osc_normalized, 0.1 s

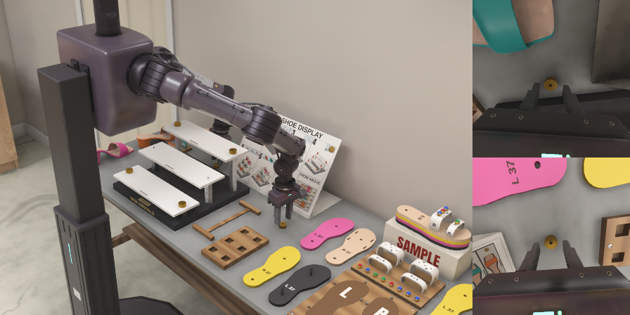R 431 -386 36, 0 0 -100, -100 5 0, 42. L 541 81 36, -14 3 -99, -22 -97 0, 42. Base. Camera -744 -1402 1106, 60 64 -48, 73 -68 1

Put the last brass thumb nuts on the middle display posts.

[0.000, 0.000, 0.000, 0.000, 0.000, 0.000, 0.23, -0.006, 0.003, 0.007, 0.000, 0.000, 0.000, 0.23, 0.000, 0.000, 0.000]
